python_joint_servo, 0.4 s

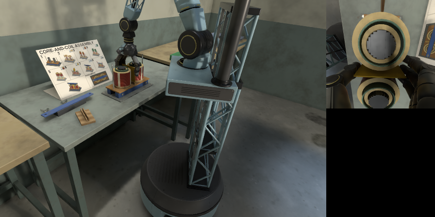R joints 35 24 8 137 -7 19 8, 447 -193 917, 1 1 -100, 88 -47 0, 107, tips 0 -67 175, 30 62 178, 0 63 178, -30 61 178. Torso joints 533. Base. Camera 137 994 1394, 4 -85 -53, -99 -10 8
arm.servo_j([0.603, 0.413, 0.146, 2.394, -0.124, 0.338, 0.137])
arm.gripper.move(0.107)
arm.move_thumb(0.000, -0.067, 0.175)
arm.move_index(0.030, 0.062, 0.178)
arm.move_middle(0.000, 0.063, 0.178)
arm.move_ring(-0.030, 0.061, 0.178)
torso.move(0.533)
base.move(0.000, 0.000, 0.000)

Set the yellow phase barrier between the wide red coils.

arm.servo_j([0.603, 0.415, 0.145, 2.394, -0.124, 0.337, 0.137])
arm.gripper.move(0.114)
arm.move_thumb(0.000, -0.072, 0.175)
arm.move_index(0.030, 0.067, 0.178)
arm.move_middle(0.000, 0.067, 0.178)
arm.move_ring(-0.030, 0.065, 0.179)
